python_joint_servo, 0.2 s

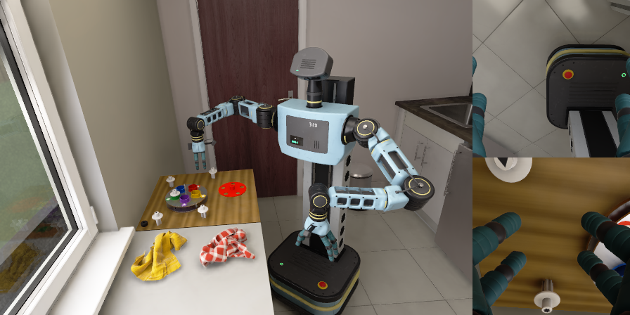R joints 89 116 -92 118 88 -86 -46, 283 -513 825, 1 -1 -100, 67 74 0, 46, tips 19 -31 131, 19 31 131, -19 31 131, -19 -30 131. L joints 42 53 -60 119 -118 93 -33, 390 197 719, 0 0 -100, 0 -100 0, 112, tips 19 66 131, 19 -66 131, -19 -66 131, -19 66 131. Torso joints 574. Base. Camera 1186 568 1493, -67 -61 -42, -65 76 -8
right.servo_j([1.552, 2.028, -1.613, 2.067, 1.542, -1.503, -0.799])
right.gripper.move(0.046)
right.move_thumb(0.019, -0.031, 0.131)
right.move_index(0.019, 0.031, 0.131)
right.move_middle(-0.019, 0.031, 0.131)
right.move_ring(-0.019, -0.030, 0.131)
left.servo_j([0.735, 0.929, -1.048, 2.073, -2.066, 1.627, -0.570])
left.gripper.move(0.112)
left.move_thumb(0.019, 0.066, 0.131)
left.move_index(0.019, -0.066, 0.131)
left.move_middle(-0.019, -0.066, 0.131)
left.move_ring(-0.019, 0.066, 0.131)
torso.move(0.574)
base.move(0.000, 0.000, 0.000)

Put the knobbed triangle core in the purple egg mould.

right.servo_j([1.544, 2.193, -1.666, 2.153, 1.519, -1.464, -1.013])
right.move_thumb(0.019, -0.032, 0.131)
right.move_ring(-0.019, -0.031, 0.131)
left.servo_j([0.734, 0.927, -1.050, 2.070, -2.070, 1.624, -0.571])
torso.move(0.576)
